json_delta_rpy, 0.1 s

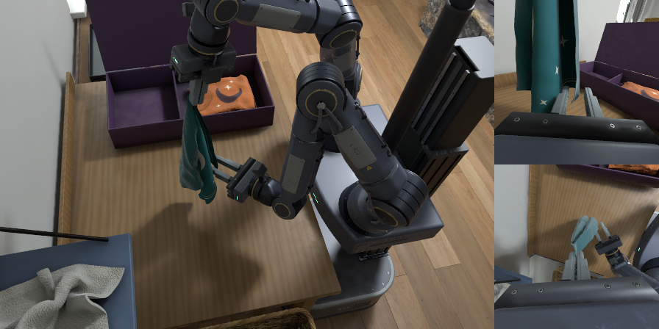R 491 10 447, 20 0 -98, -93 -31 -19, 2. L 456 -20 157, 71 -70 -9, -71 -71 0, 27. Base. Camera 530 591 1040, -14 -55 -82, -98 21 3

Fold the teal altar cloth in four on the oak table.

{"right": {"grip": 0.00}, "left": {"grip": 0.00}}
